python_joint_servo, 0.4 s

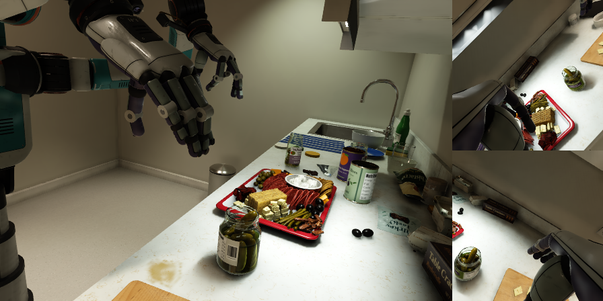R joints 92 29 -60 89 60 -91 57, 628 -67 1175, 2 18 -98, 100 -2 1, 88, tips 15 -3 123, 21 99 120, 4 102 123, -12 102 120, -28 99 99. L joints 96 61 -59 109 79 -91 35, 519 258 1200, 1 0 -100, -99 16 -1, 72, tips 15 10 122, 20 -38 109, 4 -117 120, -12 -89 120, -16 -30 85. Torso joints 402. Camera 829 -352 1258, -38 88 -28, 91 42 9
right.servo_j([1.600, 0.498, -1.039, 1.554, 1.048, -1.583, 0.991])
right.gripper.move(0.088)
right.move_thumb(0.015, -0.003, 0.123)
right.move_index(0.021, 0.099, 0.120)
right.move_middle(0.004, 0.102, 0.123)
right.move_ring(-0.012, 0.102, 0.120)
right.move_little(-0.028, 0.099, 0.099)
left.servo_j([1.674, 1.063, -1.025, 1.903, 1.372, -1.594, 0.617])
left.gripper.move(0.072)
left.move_thumb(0.015, 0.010, 0.122)
left.move_index(0.020, -0.038, 0.109)
left.move_middle(0.004, -0.117, 0.120)
left.move_ring(-0.012, -0.089, 0.120)
left.move_little(-0.016, -0.030, 0.085)
torso.move(0.402)

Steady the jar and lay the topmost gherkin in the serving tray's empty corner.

right.servo_j([1.407, 0.572, -0.943, 1.624, 1.042, -1.357, 1.104])
right.gripper.move(0.093)
right.move_thumb(0.015, -0.007, 0.122)
right.move_index(0.021, 0.100, 0.120)
right.move_middle(0.004, 0.102, 0.122)
left.servo_j([1.586, 1.009, -1.021, 1.834, 1.410, -1.435, 0.378])
left.gripper.move(0.070)
left.move_index(0.019, -0.033, 0.101)
left.move_little(-0.016, -0.028, 0.077)
